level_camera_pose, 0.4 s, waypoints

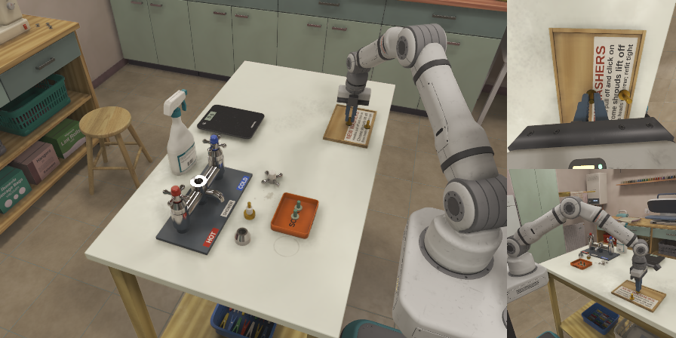R 344 862 1260, 0 100 1, 97 0 -25, 10. Base. Camera 900, -1 66 75, 100 1 0
R586716565500600501597500475010 B500500500

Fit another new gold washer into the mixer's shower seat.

R585712564500600500597500475007 B500500501
